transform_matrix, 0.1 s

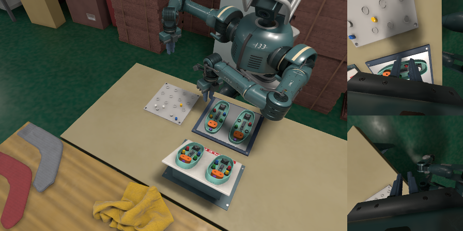R 320 -338 117, -1 0 -100, -100 -2 1, 15. L 364 25 80, -1 1 -100, -100 9 1, 20. Base. Camera 948 561 897, -37 -52 -77, -81 59 -1
right matrix: 0.021 -1.000 -0.007 0.320 -1.000 -0.021 0.003 -0.338 -0.003 0.007 -1.000 0.117; gripper: 0.015
left matrix: -0.091 -0.996 -0.007 0.364 -0.996 0.091 0.007 0.025 -0.007 0.008 -1.000 0.080; gripper: 0.020
base: 0.000 0.000 0.000

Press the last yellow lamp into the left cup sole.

right matrix: 0.021 -1.000 -0.007 0.320 -1.000 -0.021 0.004 -0.338 -0.004 0.007 -1.000 0.117
left matrix: -0.092 -0.996 -0.001 0.409 -0.996 0.092 0.005 -0.016 -0.005 0.002 -1.000 0.079
